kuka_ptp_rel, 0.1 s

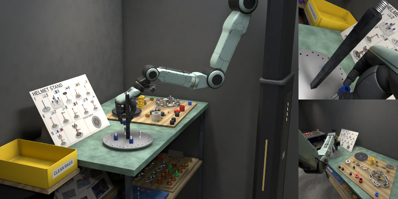R joints -49 17 88 -2 -65 4, 487 477 90, 4 4 -100, 71 71 5, 5, tips 19 38 149, 22 70 150, 9 54 76, -13 51 68. Torso joints 777. Camera -607 2163 763, 48 -84 -27, -87 -49 0

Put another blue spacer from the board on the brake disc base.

PTP_REL {A1 0.04, A2 -0.09, A3 -0.74, A4 0.03, A5 0.83, A6 0.00}
GRIP(0.0)
